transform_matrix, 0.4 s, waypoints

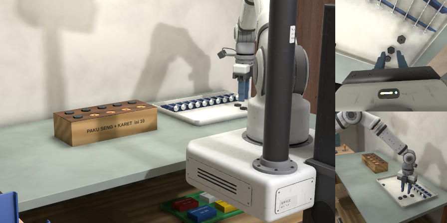R 575 -378 48, -1 0 -100, 47 -88 0, 31. Base. Camera -813 948 506, 78 -56 -26, -58 -81 0
matrix: 0.881 0.472 -0.005 0.575 0.472 -0.881 0.001 -0.378 -0.004 -0.004 -1.000 0.048; gripper: 0.031
base: 0.000 0.000 0.000

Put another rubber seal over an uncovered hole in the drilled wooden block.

matrix: 0.888 0.460 -0.006 0.574 0.460 -0.888 0.002 -0.379 -0.004 -0.004 -1.000 0.018
